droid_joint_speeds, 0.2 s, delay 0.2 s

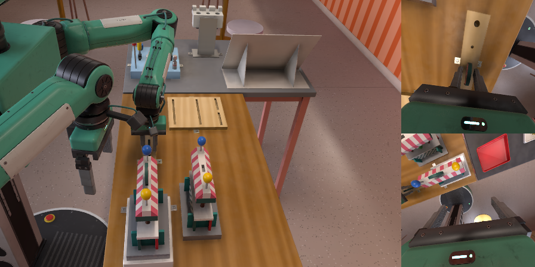R joints 132 62 -100 126 -58 101 -115, 392 -274 358, 0 0 -100, 0 -100 0, 110. L joints 90 38 -103 128 82 -80 11, 414 115 69, 0 0 -100, -98 -18 0, 26. Torso joints 594. Base. Camera 604 -783 890, -2 77 -63, 99 8 7

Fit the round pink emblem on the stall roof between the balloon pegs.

[0.00, 0.00, 0.00, 0.00, 0.00, 0.00, 0.00, 0.00, 0.00, -0.01, 0.00, 0.00, 0.00, 0.00, 0.00, 1.00, 0.000, 0.000, 0.000, 0.00]
